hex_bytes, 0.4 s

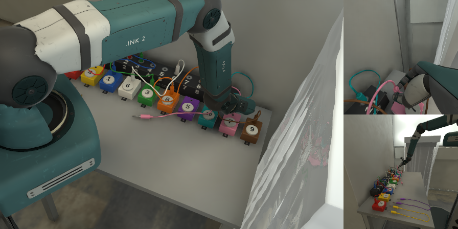R 301 830 805, 0 71 71, 97 18 -18, 3, tips 14 35 124, 16 60 125, 7 45 63. Base. Camera 1653, 7 75 66, 100 -9 0

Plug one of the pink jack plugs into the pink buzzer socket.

7D980182478B8B274AFFF800800800800800800800800800800800800
